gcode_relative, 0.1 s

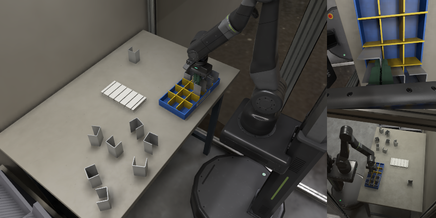R 377 -11 95, -1 0 -100, 100 -7 -1, 2. Base. Camera -22 839 960, 38 -54 -75, -82 -57 0

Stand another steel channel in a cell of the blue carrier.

G91 G1 X0.1 Y-0.1 Z-7.8 A0.0 B0.0 C0.0 S0.0
